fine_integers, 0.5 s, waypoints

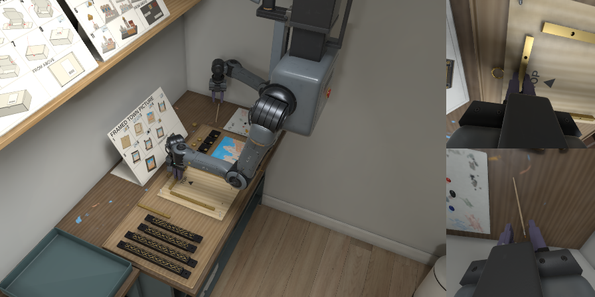R 534 -399 92, 0 1 -100, 94 34 0, 35. L 467 166 30, 0 0 -100, -100 0 0, 11. Base. Camera -240 1229 1370, 30 -67 -68, -90 -43 2
53354,-39879,9191,-18014,-25651,-69,3484,46661,16641,2953,-22183,22210,18,1095,0,0,0

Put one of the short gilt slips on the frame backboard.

53355,-39889,9194,-18024,-25649,-52,3484,46661,16642,2853,-22184,22215,7,2395,1,0,0
